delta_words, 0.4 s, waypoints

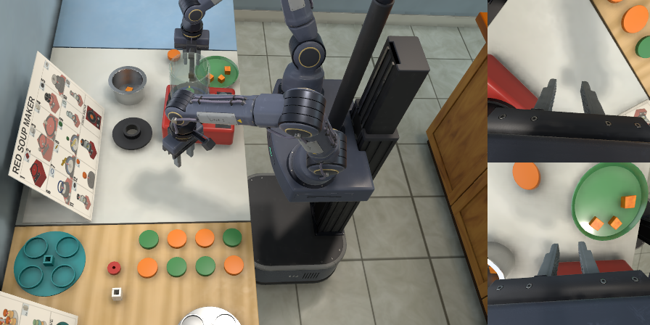R -70 1197 1186, 0 100 0, 100 0 3, 30. L -68 1155 763, 0 100 0, -66 0 -75, 38. Base. Camera 2168, 7 83 55, 100 -9 0

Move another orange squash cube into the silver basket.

R right 123 down 36 away 55 ccw 7 L right 0 tipaway 0 B500500500
